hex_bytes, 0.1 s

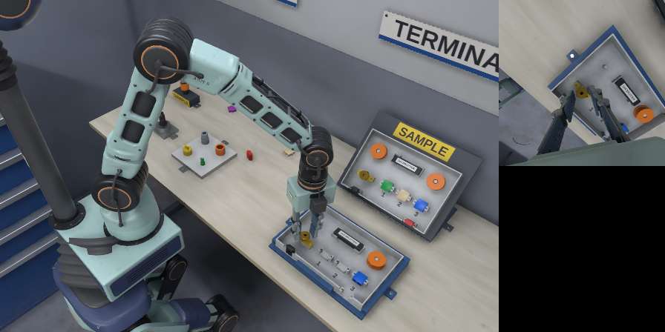R 129 843 638, 0 100 0, 95 0 32, 34. Base. Camera 905, -1 69 72, 100 1 0

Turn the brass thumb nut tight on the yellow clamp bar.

8008008007FF8015ABC04800800800
